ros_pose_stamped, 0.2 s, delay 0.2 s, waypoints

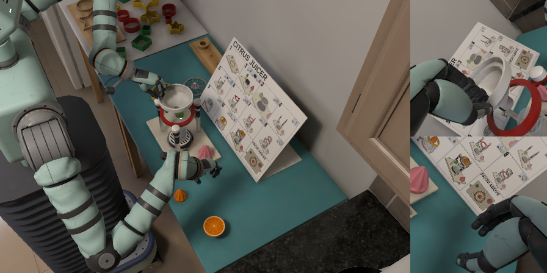R 389 -321 930, 0 1 -100, 99 10 0, 37, tips 13 14 105, 18 64 105, 4 64 105. L 369 -49 1047, 26 -15 -95, -83 48 -30, 0, tips 13 -34 104, 18 -42 105, 6 -43 105. Base. Camera 93 -875 1999, 28 52 -81, 88 -48 -1
right_pose: {position: {x: 0.3890, y: -0.3214, z: 0.9305}, orientation: {x: -0.669, y: -0.743, z: -0.004, w: 0.001}}
right_gripper: {position: 0.0367}
right_thumb: {thumb_x: 0.0128, thumb_y: 0.0145, thumb_z: 0.1046}
right_index: {index_x: 0.0182, index_y: 0.0640, index_z: 0.1053}
right_middle: {middle_x: 0.0035, middle_y: 0.0636, middle_z: 0.1047}
left_pose: {position: {x: 0.3694, y: -0.0487, z: 1.0467}, orientation: {x: -0.494, y: 0.856, z: -0.134, w: 0.076}}
left_gripper: {position: 0.0000}
left_thumb: {thumb_x: 0.0134, thumb_y: -0.0339, thumb_z: 0.1036}
left_index: {index_x: 0.0177, index_y: -0.0419, index_z: 0.1054}
left_middle: {middle_x: 0.0057, middle_y: -0.0433, middle_z: 0.1048}
base: {forward: 0.0000, left: 0.0000, turn_left: 0.000}

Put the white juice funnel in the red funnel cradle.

right_pose: {position: {x: 0.3890, y: -0.3215, z: 0.9305}, orientation: {x: -0.671, y: -0.741, z: -0.004, w: -0.002}}
right_gripper: {position: 0.0370}
right_thumb: {thumb_x: 0.0130, thumb_y: 0.0150, thumb_z: 0.1040}
right_index: {index_x: 0.0184, index_y: 0.0650, index_z: 0.1050}
right_middle: {middle_x: 0.0031, middle_y: 0.0634, middle_z: 0.1046}
left_pose: {position: {x: 0.3697, y: -0.0484, z: 1.0288}, orientation: {x: -0.495, y: 0.857, z: -0.125, w: 0.070}}
left_thumb: {thumb_x: 0.0181, thumb_y: -0.0599, thumb_z: 0.0896}
left_index: {index_x: 0.0156, index_y: -0.0228, index_z: 0.0953}
left_middle: {middle_x: 0.0045, middle_y: -0.0340, middle_z: 0.0997}
base: {forward: 0.0005, left: 0.0001, turn_left: 0.000}
